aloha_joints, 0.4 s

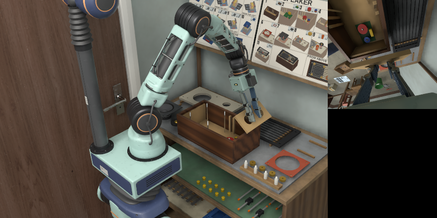R joints 26 28 30 108 -45 55 -59, 498 -113 187, 2 -37 -93, 100 1 2, 29. Torso joints 378. Base. Camera -675 -999 1090, 54 67 -51, 75 -65 -7
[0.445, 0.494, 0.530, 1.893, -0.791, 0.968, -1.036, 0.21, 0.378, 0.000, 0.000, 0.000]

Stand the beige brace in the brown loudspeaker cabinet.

[0.639, 0.411, 0.731, 1.977, -0.455, 0.870, -1.238, 0.14, 0.379, 0.000, 0.000, 0.000]
